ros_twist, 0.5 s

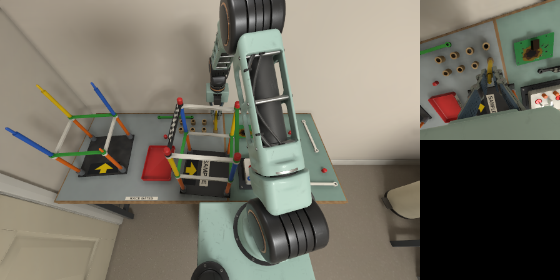R 561 103 144, 0 0 -100, 0 -100 0, 14. Base. Head 0 57. Camera -10 135 807, 54 0 -84, 0 -100 0

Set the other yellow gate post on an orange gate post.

twist: {linear: {x: -0.014, y: 0.042, z: 0.123}, angular: {x: 0.00, y: 0.00, z: 0.00}}
gripper: {position: 0.008}
cmd_vel: {linear: {x: 0.000, y: 0.000}, angular: {z: 0.000}}
head: {pan: 0.00, tilt: 0.00}
